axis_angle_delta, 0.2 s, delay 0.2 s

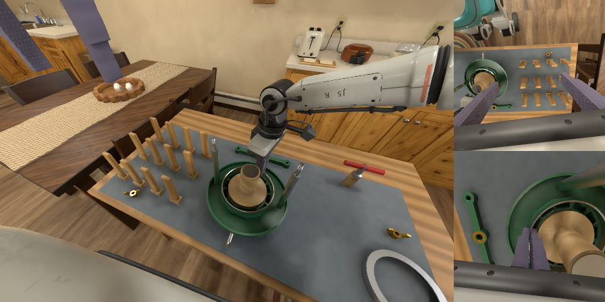R 479 11 103, 1 0 -100, -93 36 -1, 4. L 315 308 444, 0 0 -100, 0 100 0, 128. Base. Head 17 46. Camera 147 24 520, 67 21 -72, 29 -96 0

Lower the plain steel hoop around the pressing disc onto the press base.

right position: 0.1 0.0 -0.6; rotation: 0.24 0.97 0.02 1.3; gripper: 0.0
left position: 0.0 0.0 0.0
